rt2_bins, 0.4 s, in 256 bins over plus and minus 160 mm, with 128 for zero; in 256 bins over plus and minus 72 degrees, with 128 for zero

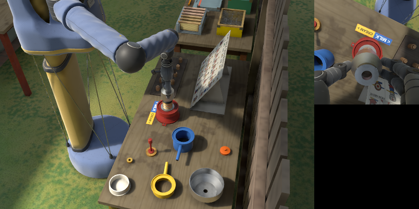R 575 -262 203, -1 -1 -100, -17 98 0, 65, tips 0 -46 176, 15 41 178, -15 43 178. Base. Camera 700 -1680 1507, -9 70 -71, 99 9 -4

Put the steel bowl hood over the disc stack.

0 128 129 84 128 128 128 170 128 128 128 128 128 128 128 128 128 128 128 128
